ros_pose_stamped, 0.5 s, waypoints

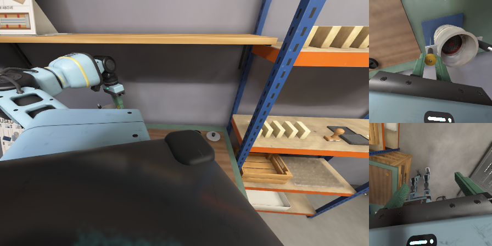R 431 -259 483, 0 -1 -100, 0 -100 1, 110. L 24 759 259, 0 0 -100, -52 86 0, 25. Base. Head 64 38. Camera 85 78 598, 34 71 -62, 90 -44 0
right_pose: {position: {x: 0.4311, y: -0.2587, z: 0.4833}, orientation: {x: 1.000, y: 0.001, z: 0.001, w: 0.003}}
right_gripper: {position: 0.1100}
left_pose: {position: {x: 0.0236, y: 0.7592, z: 0.2594}, orientation: {x: 0.267, y: -0.964, z: 0.002, w: 0.001}}
left_gripper: {position: 0.0249}
base: {forward: 0.0000, left: 0.0000, turn_left: 0.000}
head: {pan: 1.118, tilt: 0.664}

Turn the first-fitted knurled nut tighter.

right_pose: {position: {x: 0.4311, y: -0.2588, z: 0.4833}, orientation: {x: 1.000, y: 0.001, z: 0.001, w: 0.003}}
left_pose: {position: {x: 0.0245, y: 0.7588, z: 0.2594}, orientation: {x: -0.214, y: -0.977, z: 0.001, w: 0.002}}
left_gripper: {position: 0.0000}
base: {forward: -0.0002, left: 0.0000, turn_left: 0.000}
head: {pan: 1.116, tilt: 0.664}
